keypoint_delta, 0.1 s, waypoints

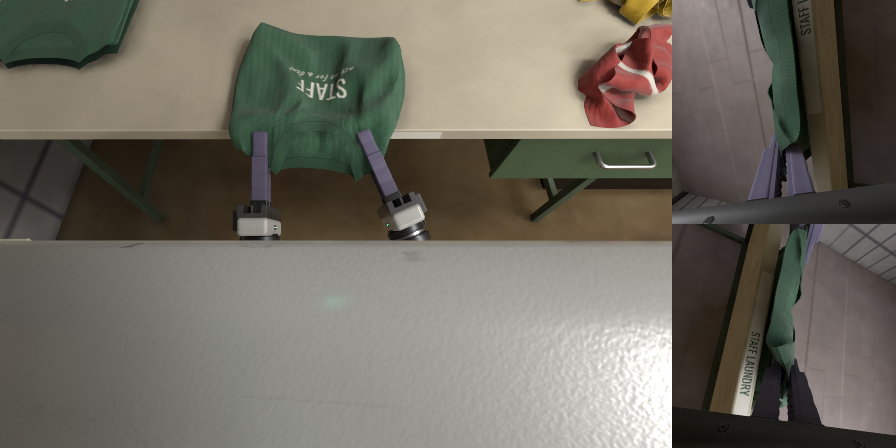R 50 459 366, -40 -34 85, 0 -93 -37, 9. L -130 459 364, -1 -37 93, 0 93 37, 6. Base. Head 0 66. Camera 1301, 0 91 41, 100 0 0

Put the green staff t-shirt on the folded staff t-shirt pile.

R500489504499499499499507503 L501489503499500500499508505 B500500500
